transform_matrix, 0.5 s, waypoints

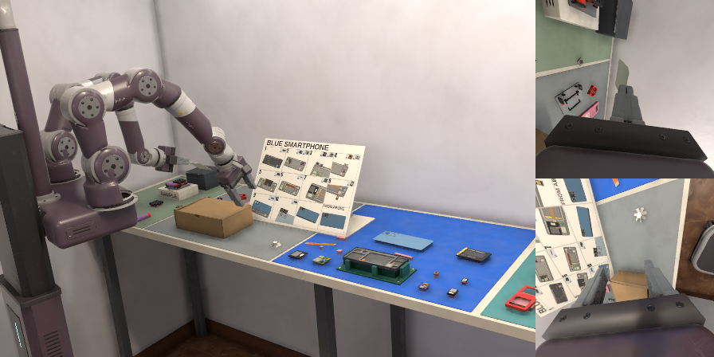R 490 -187 172, 47 10 -88, -86 -20 -48, 66. L 575 322 185, 92 19 -34, 34 7 94, 0. Base. Camera -496 -1605 716, 58 76 -28, 77 -63 -10
right matrix: 0.222 -0.857 0.466 0.490 -0.975 -0.195 0.105 -0.187 0.001 -0.477 -0.879 0.172; gripper: 0.066
left matrix: -0.206 0.337 0.919 0.575 0.979 0.067 0.195 0.322 0.004 0.939 -0.344 0.185; gripper: 0.000
base: 0.000 0.000 0.000

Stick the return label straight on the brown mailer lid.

right matrix: 0.222 -0.856 0.466 0.490 -0.975 -0.195 0.105 -0.188 0.001 -0.478 -0.878 0.172
left matrix: -0.208 0.333 0.920 0.508 0.978 0.068 0.197 0.145 0.003 0.941 -0.339 0.177
